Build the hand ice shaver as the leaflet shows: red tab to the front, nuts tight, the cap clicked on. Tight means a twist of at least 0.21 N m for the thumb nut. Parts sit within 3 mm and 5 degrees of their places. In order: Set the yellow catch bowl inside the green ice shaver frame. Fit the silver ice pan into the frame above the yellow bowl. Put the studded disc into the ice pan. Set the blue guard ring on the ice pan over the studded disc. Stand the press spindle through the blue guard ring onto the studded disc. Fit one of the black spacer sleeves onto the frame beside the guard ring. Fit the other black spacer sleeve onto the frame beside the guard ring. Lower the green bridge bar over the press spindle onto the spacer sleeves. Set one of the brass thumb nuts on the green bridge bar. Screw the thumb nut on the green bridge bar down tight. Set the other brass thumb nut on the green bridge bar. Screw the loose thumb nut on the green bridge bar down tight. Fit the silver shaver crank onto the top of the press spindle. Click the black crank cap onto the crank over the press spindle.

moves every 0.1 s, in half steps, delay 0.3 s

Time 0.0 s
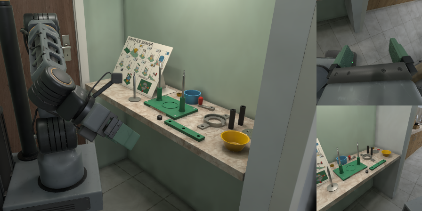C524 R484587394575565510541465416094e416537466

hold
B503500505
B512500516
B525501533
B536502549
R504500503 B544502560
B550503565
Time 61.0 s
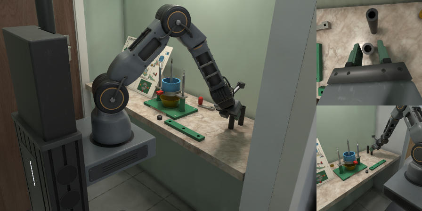C524 R583634531544571555577501437036e513531489

hold
hold
R491484505500500498500
R482468511499498496500
R468452523499498496500
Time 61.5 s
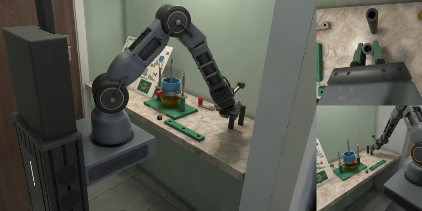C524 R583634531544571555577501437023e513531489

R458440536499498496500
R449434545497502495500
R443434552495506495500
R442436558495506495500
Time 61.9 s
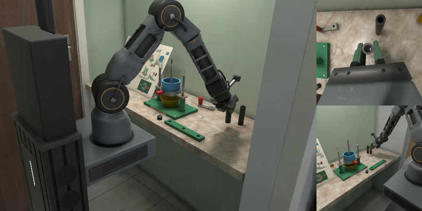C524 R580628533545571555578499437023e507527489

R444440560494506497500
R449448557496506497500
R456456550498506498500
R468470538
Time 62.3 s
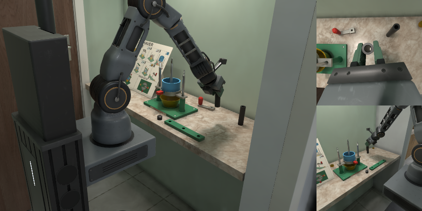C524 R567612546550571550575493435023e492518490

R478480525500502500500
R488488514500502500500
R493492509
R492492511
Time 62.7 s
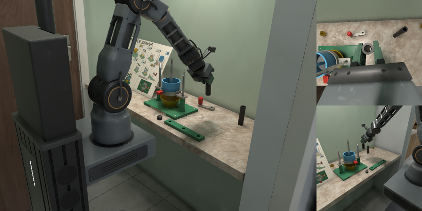C524 R558604555553571547573491432023e482515490

R487488516500502500500
R478480527
R465470541500504500500
R453460555502506500500
